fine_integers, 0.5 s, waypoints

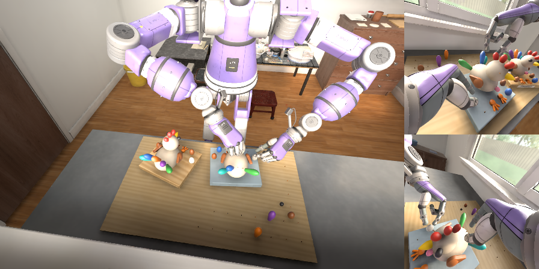R 433 36 166, -7 19 -98, 69 71 9, 10, tips 15 29 125, 15 64 125, 7 44 74, -10 41 66. L 358 137 78, -19 -68 -71, -97 23 4, 3, tips 15 -33 124, 16 -59 126, 6 -43 74, -10 -40 66. Base. Camera 911 -11 728, -69 -10 -72, -14 99 0
43282,3612,16621,-11178,-27826,-2240,978,1476,2891,12475,1514,6381,12495,661,4356,7387,-993,4058,6633,35765,13746,7849,15248,-19030,5829,312,1519,-3290,12445,1574,-5886,12569,591,-4317,7436,-1013,-4000,6632,0,0,0

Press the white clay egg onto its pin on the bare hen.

43284,3632,16644,-11177,-27824,-2243,1029,1529,2872,12476,1469,6416,12493,656,4353,7375,-992,4066,6634,35731,13556,7886,17006,-21645,3674,0,1483,-3602,12437,1588,-5746,12577,613,-4343,7436,-1013,-4001,6534,4,-14,-3
